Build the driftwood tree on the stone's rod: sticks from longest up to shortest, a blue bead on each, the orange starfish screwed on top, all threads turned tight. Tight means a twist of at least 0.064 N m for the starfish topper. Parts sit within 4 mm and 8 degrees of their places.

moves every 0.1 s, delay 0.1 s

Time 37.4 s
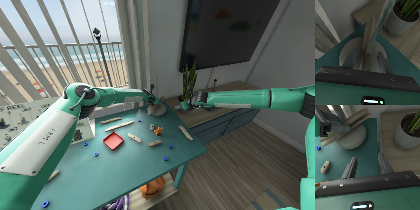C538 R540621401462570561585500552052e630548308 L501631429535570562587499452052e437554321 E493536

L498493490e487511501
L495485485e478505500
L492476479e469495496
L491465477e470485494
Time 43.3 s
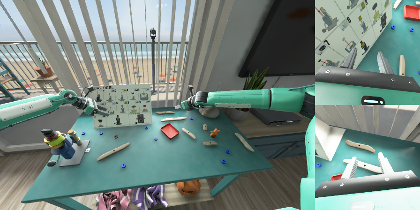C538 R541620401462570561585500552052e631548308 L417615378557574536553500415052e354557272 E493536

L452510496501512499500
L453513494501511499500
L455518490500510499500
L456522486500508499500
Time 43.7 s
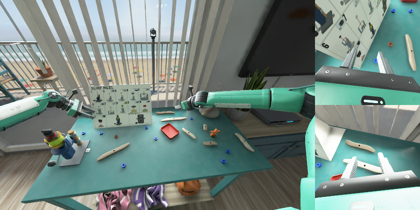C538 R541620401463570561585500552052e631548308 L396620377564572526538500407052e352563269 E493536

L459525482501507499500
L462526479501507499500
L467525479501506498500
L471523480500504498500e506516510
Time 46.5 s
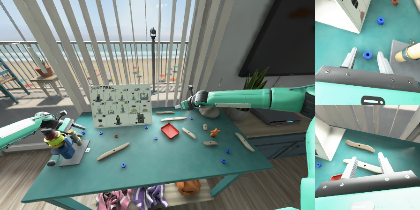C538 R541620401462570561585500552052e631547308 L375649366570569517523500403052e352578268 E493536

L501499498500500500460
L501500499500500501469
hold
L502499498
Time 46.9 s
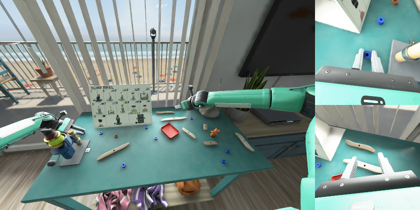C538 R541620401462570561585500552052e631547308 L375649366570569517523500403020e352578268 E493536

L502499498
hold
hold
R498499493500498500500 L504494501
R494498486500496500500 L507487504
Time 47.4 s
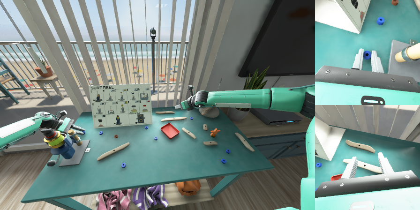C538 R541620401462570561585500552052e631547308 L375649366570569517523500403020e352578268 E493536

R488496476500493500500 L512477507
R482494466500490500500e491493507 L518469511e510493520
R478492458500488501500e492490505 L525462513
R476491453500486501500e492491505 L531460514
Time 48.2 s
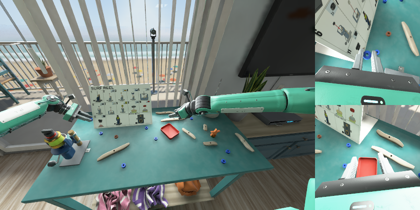C538 R523614371445569547565500576052e635543303 L394624375570570517523500403020e354567272 E493536

R477492456500487500500 L548480496500497501500
R480493460499488500500 L550484489500496500500
R486495471499491501500 L549487484500495500500
R491498481500495501500 L548488481500494500500
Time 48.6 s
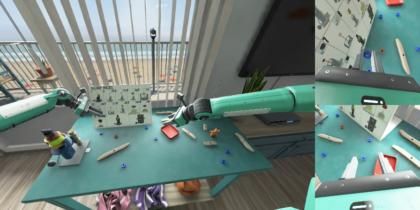C538 R512610351437570534547500588052e633539304 L417615374568570520528500404020e354561272 E493536

R497500491500498500500 L544489480500494499500e500493499
L537489481500495499500
L527492485500497499500
L517495490500498499500
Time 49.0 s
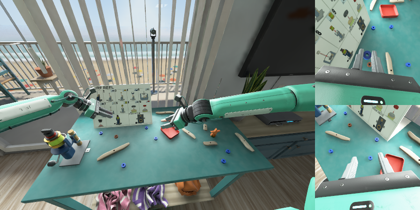C538 R510609348436569532545500590052e633539304 L435610366567570526536500407020e353556271 E493536

L508498495
L503499498
L502500498
hold
hold
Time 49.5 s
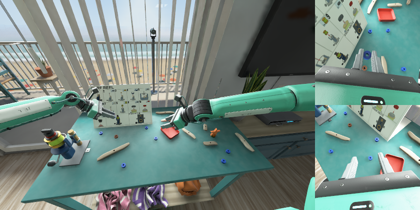C538 R510609348436569532545500590052e633539304 L437609364567569527537500407020e353556270 E493536

hold
B500498500
B500493500
B500485500
B500477500
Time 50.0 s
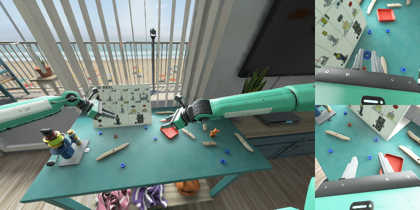C538 R511609348436570532545500589052e633539304 L438609364568569527537500407020e353556270 E493536

B499468500
B499461500
B500455500
B500448500
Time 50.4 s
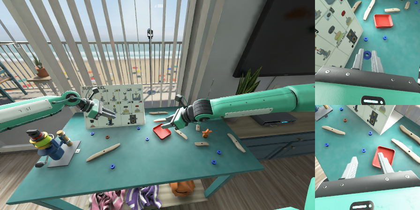C538 R511609349436569532545500589052e631539303 L438609364567569527537500407020e351556270 E493536

B500443500
L503500499500500501500 B499440500
B499435499
B499432499
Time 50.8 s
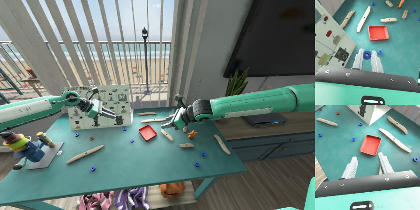C538 R510609348436569532545500589052e633539303 L437609364567569526537500407020e353556270 E493536

B500428501
B500427501
B499430500
B498431499
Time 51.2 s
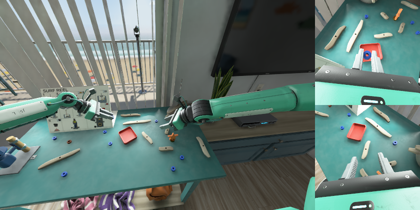C538 R507609345435569532545500589052e625539300 L434609360567569527537500407020e344556263 E493536

B498433499
R501504498 B499436499
B500439499
B500443500
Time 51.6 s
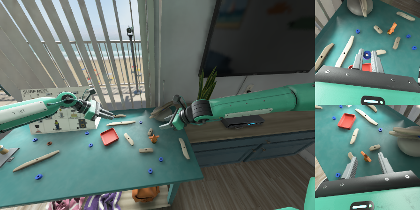C538 R507609345436569532545500589052e625539300 L435609361567569526537500407020e344556263 E493536

R499502496 B499450500
B499455499
B500461499
B500469500
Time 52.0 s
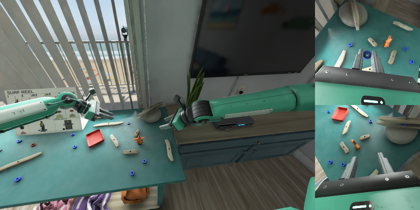C538 R507609345435569532545500589052e627539301 L435609361567569526537500407020e346556263 E493536

B500477500
B500485500
B500493500
hold
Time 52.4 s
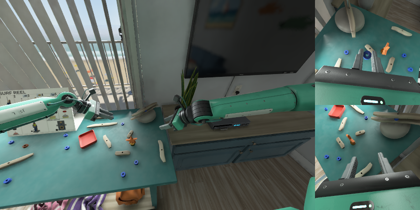C538 R507609345435569532545500589052e628539301 L434609360567570526537500407020e348556263 E493536

hold
R499501497 L500500498 E506500
L502500498 E527500
E556500
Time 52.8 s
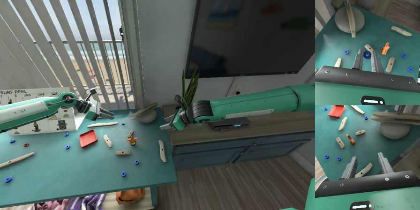C538 R509609345436569533546500589052e630539299 L437609361567569526536500407020e349556265 E494536

E580500
E586500
E567500
hold
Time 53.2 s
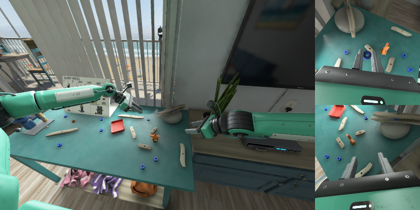C538 R549609334451569553573500568052e647539250 L486609374572569501502500400020e371556315 E514536

hold
hold
hold
hold
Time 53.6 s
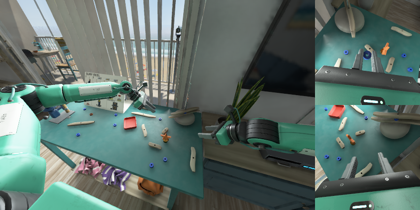C538 R555609331454569556577500563052e648539241 L495609375572569497496500400020e376556322 E517536

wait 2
L504497501
L510492503500501500500
L519484507500502500500
L527478512501502500500
L533473514501502500500
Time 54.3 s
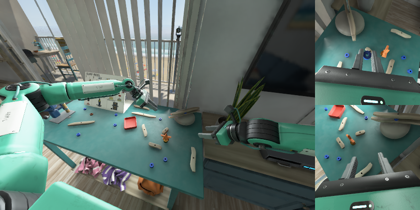C538 R555609331454569556577500563052e648539241 L501604378572569495494500400020e383554327 E517536

L536471516500502500500
L537469516500503500500
L538468516501503500500e560493527
L537469516501503500500e560493523
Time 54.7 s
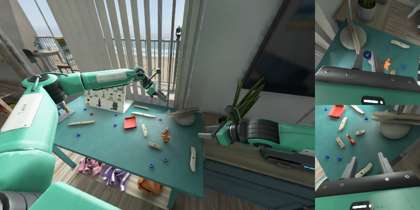C538 R555609331454569556577500563052e648539241 L516591385572569492489500401020e399548335 E517536

L537469516500503500500
L537469516500502500500
L537470516501502500500
L533472515501502500500
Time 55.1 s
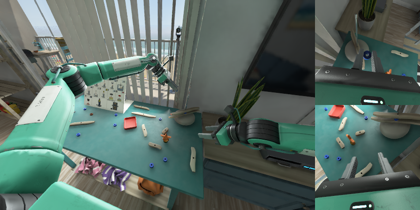C538 R555609331454569556577500563052e647539241 L533577393571570489485499401020e419542340 E517536

L529476512500502500500
L521482508500502499500
R497502498 L512489504
L503496501
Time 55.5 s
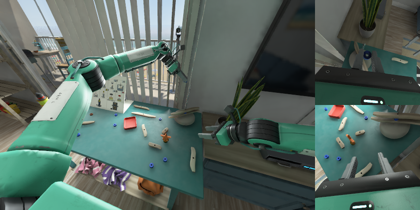C538 R554609331454569556577500563052e647539241 L544569398571569486481499402020e431540341 E517536

L499499499
L498500499
hold
hold
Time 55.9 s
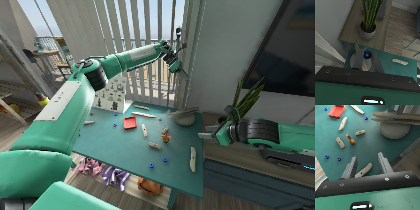C538 R554609331454569556577500563052e647539241 L545567398571569486481500402020e433540341 E517536

hold
hold
L498501499
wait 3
L507501498
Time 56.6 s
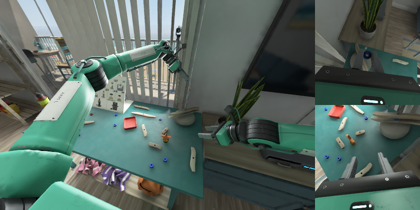C538 R554609331454569556577500563052e647539241 L545568399571569486481500402020e433540341 E517536

L515502497
L516503496
L512504496
L506504496
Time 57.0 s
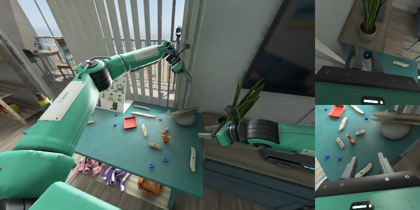C538 R554609331454569556577500563052e647539241 L550568399571569486481500402020e438541341 E517536

L503504496
L500505496
L500506496
L499507496
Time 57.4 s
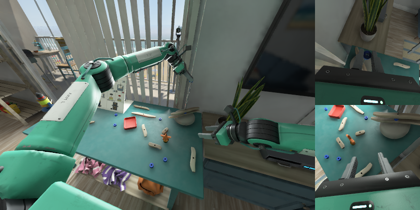C538 R554609331454569556577500563052e647539241 L552570399571569487482500402020e440542341 E517536

L500506495
L500507495
hold
L500507495500501502500
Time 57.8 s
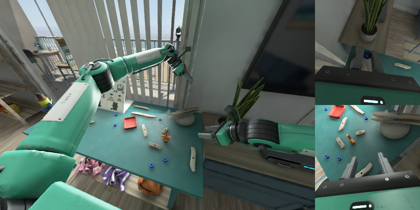C538 R555609331454569556577500563052e647539241 L552571399572568487482500402020e439543342 E517536

hold
L500506495
L500501495
L498495495
L491488496
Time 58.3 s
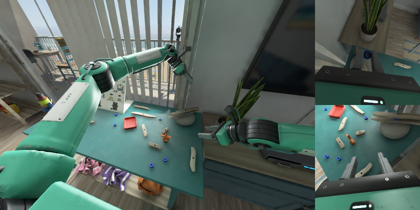C538 R554609331454569556577500563052e647539241 L552571399571569487482500402020e440542341 E517536

L484484497
L482492497
L487503496e517510502
L493506496
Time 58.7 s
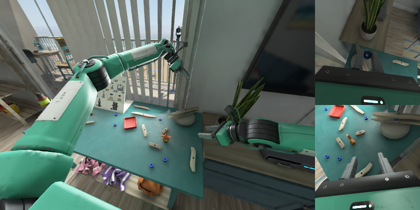C538 R554609331454569556577500563052e647539241 L545567399571569487482500402020e435540341 E517536

hold
R498502497
hold
hold
hold
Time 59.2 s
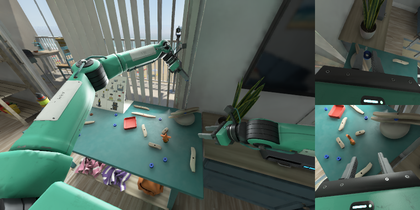C538 R554609331454569556577500563052e647539241 L545568399571569487481500402020e434540341 E517536

L507501497
L515503496
L516504495
L511504496
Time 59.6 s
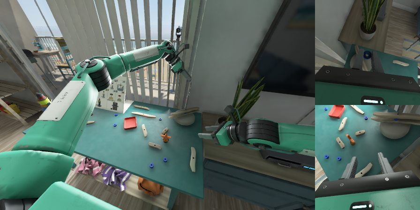C538 R554609331454569556577500563052e647539241 L549568399571569486481500402020e437540341 E517536

L506505496
L502505496
L500506496
L500506496
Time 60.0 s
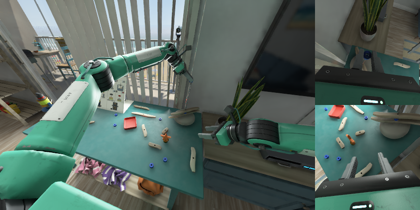C538 R554609331454569556577500563052e647539241 L552570399571569487482500402020e440541341 E517536

L500507495
L500507495
hold
hold
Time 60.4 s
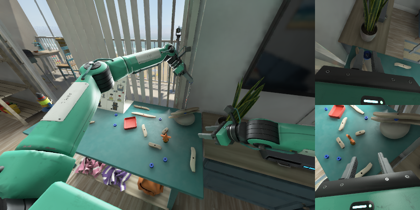C538 R555609331454569556577500563052e647539241 L552571399572569487482500402020e439542342 E517536

L500504495
L500501495
L500500494
L500499494
hold
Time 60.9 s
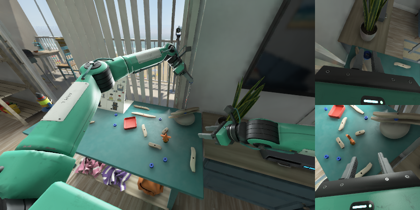C538 R554609331454569556577500563052e647539241 L552571398571569487482500402020e440541341 E517536

L499499496
hold
hold
hold
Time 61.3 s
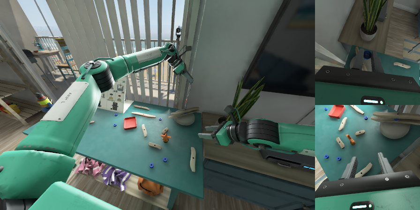C538 R554609331454569556577500563052e647539241 L552571399571569487482500402020e440541341 E517536

hold
L499501494
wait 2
L500500495
hold
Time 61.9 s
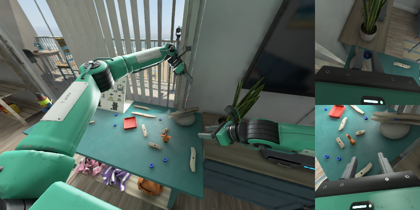C538 R554609331454569556577500563052e647539241 L552571398571569487482500402020e439541341 E517536

hold
L501501495
hold
hold
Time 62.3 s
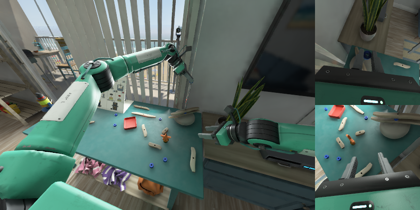C538 R554609331454569556577500563052e647539241 L552571398571569487482500402020e439541341 E517536

L500502496
L500503496
L499504496
L499505496
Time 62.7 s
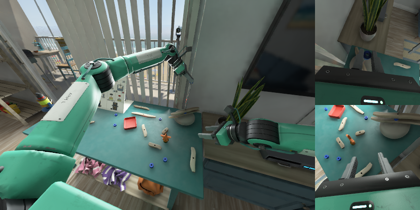C538 R554609331454569556577500563052e647539241 L552571398571569487482500402020e440542341 E517536

L499505496
hold
hold
hold
L499506496
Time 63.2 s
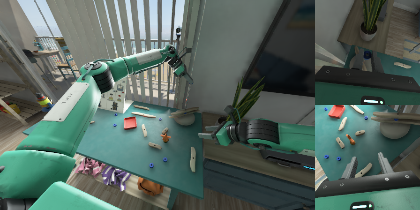C538 R554609331454569556577500563052e647539241 L552573398571569487482500402020e439542341 E517536

L499514496
L499525497
L499535498
L499544498
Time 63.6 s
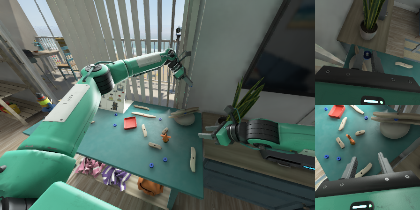C538 R554609331454569556577500563052e647539241 L552579398571569487482500402020e439545342 E517536

L499549498e525535504
L499550498e526536503
L499550498e525538501
L499551498e527540501
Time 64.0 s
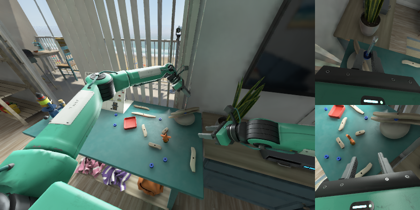C538 R554609331454569556577500563052e647539241 L552599398571569486481500402020e438555343 E517536

L499549499
L499543499
L499534498
L499522498
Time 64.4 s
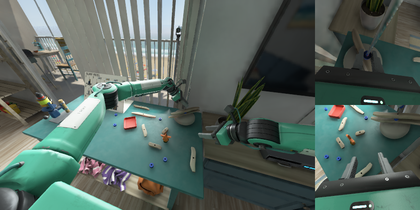C538 R554609331454569556577500563052e647538241 L552620398571569486481500402020e439566344 E517536

L499512498
L499505497501500500500
L499501497
hold
